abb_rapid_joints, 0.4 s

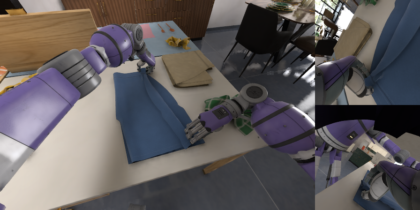R joints 63 42 -40 95 118 -92 -85, 367 -100 832, -27 42 -87, -47 73 50, 27, tips 15 26 124, 21 68 125, 4 68 125, -13 68 121. L joints 105 13 -63 34 67 -65 -63, 721 165 831, 21 42 -89, -33 88 34, 28, tips 15 -25 124, 21 -68 125, 4 -68 125, -13 -69 122. Torso joints 371. Base. Head 8 52. Camera 178 11 1243, 61 9 -79, 14 -99 0
T_ROB_R: MoveAbsJ [62.6,41.7,-39.8,95.2,118.0,-92.2,-84.7], vmax, fine, tool0;
T_ROB_R: g_MoveTo 26.7;
T_ROB_R: Set_thumb [15.0,26.0,124.4];
T_ROB_R: Set_index [20.8,67.6,125.4];
T_ROB_R: Set_middle [4.3,67.9,125.4];
T_ROB_R: Set_ring [-12.7,68.4,121.5];
T_ROB_L: MoveAbsJ [104.5,13.2,-62.9,33.8,67.4,-65.4,-63.3], vmax, fine, tool0;
T_ROB_L: g_MoveTo 27.7;
T_ROB_L: Set_thumb [14.5,-25.5,124.2];
T_ROB_L: Set_index [20.9,-68.0,125.2];
T_ROB_L: Set_middle [3.7,-68.2,125.0];
T_ROB_L: Set_ring [-12.7,-68.7,121.6];
Set_torso [371.4];
Set_base [0.0,0.0,0.0];
Set_head [8.1,52.0];

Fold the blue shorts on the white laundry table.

T_ROB_R: MoveAbsJ [63.9,43.8,-38.8,95.1,117.6,-93.3,-84.1], vmax, fine, tool0;
T_ROB_R: g_MoveTo 36.8;
T_ROB_R: Set_thumb [14.9,19.4,124.4];
T_ROB_R: Set_index [20.9,74.4,125.5];
T_ROB_R: Set_middle [4.3,74.2,125.4];
T_ROB_R: Set_ring [-12.7,74.7,121.5];
T_ROB_L: MoveAbsJ [105.2,11.1,-61.5,31.7,67.9,-64.6,-62.1], vmax, fine, tool0;
T_ROB_L: g_MoveTo 37.5;
T_ROB_L: Set_thumb [15.5,-19.0,124.2];
T_ROB_L: Set_index [21.0,-74.5,125.2];
T_ROB_L: Set_middle [3.7,-74.6,125.1];
T_ROB_L: Set_ring [-12.7,-75.1,121.6];
Set_base [-0.1,0.2,0.0];
